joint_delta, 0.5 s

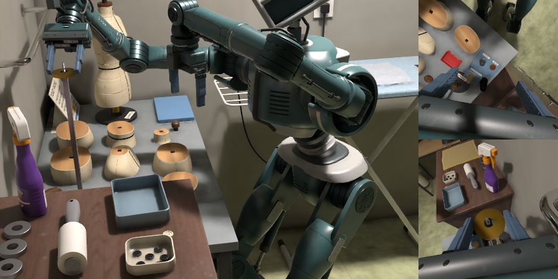R joints 91 35 -41 70 -89 88 -20, 608 -185 440, 45 63 -63, 81 -58 0, 57. L joints 124 9 -87 91 -56 97 -95, 351 -34 357, 0 0 -100, 0 100 0, 110. Torso joints 308. Base. Camera 1068 1133 872, -50 -75 -42, -82 57 -3

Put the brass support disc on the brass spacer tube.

R378552501602495423495490 B500500500
